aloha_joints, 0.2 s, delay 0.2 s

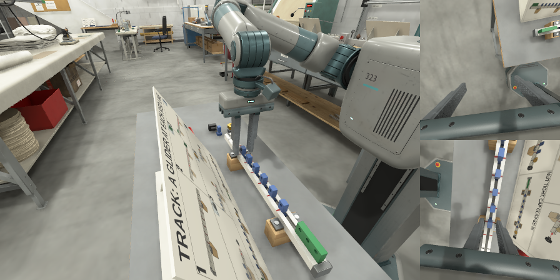R joints 115 23 -104 114 -70 78 -7, 499 -47 82, 0 -1 -100, 100 5 0, 32. L joints 19 125 -2 118 128 -90 22, 348 493 239, 0 0 -100, 0 -100 0, 128. Torso joints 564. Base. Camera 686 381 416, -18 -82 -55, -97 23 -3
[0.328, 2.174, -0.036, 2.066, 2.230, -1.573, 0.383, 1.00, 2.011, 0.396, -1.823, 1.985, -1.224, 1.355, -0.121, 0.25, 0.564, 0.000, 0.000, 0.000]

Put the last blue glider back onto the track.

[0.328, 2.174, -0.036, 2.067, 2.230, -1.573, 0.384, 1.00, 2.028, 0.597, -1.854, 2.064, -1.246, 1.391, -0.237, 0.25, 0.564, 0.000, 0.000, 0.000]
